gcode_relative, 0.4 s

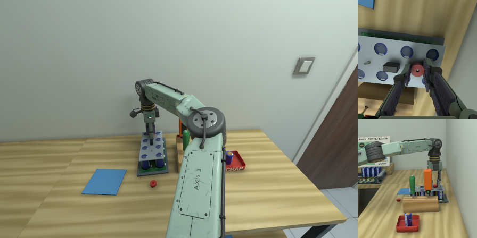R 857 -48 99, 0 0 -100, 100 -1 0, 26. Base. Camera 242 -24 553, 82 -23 -52, -27 -96 0

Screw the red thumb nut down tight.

G91 G1 X0.4 Y-0.2 Z-0.1 A-0.3 B0.3 C-40.6 S36.0
